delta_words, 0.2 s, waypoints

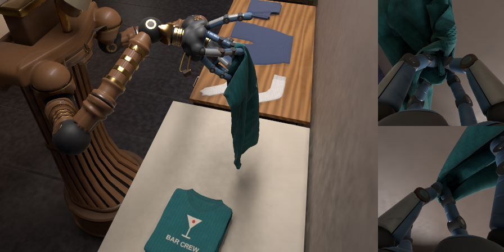R 156 572 902, 98 17 -12, 12 0 99, 0, tips 0 -8 182, 116 0 177, 4 7 182, -116 0 177. L 221 760 1047, 75 34 -57, 46 34 82, 12, tips 0 11 178, 15 -3 177, 2 -21 178, -16 -1 178. Base. Camera 2131, 0 72 70, 100 0 0

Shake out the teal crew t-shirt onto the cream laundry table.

R right 0 tipaway 0t500534477i501500500m496455467r500500499 L right 0 tipaway 0 close 12t500485488i475503481m498524483r526501481 B500500500
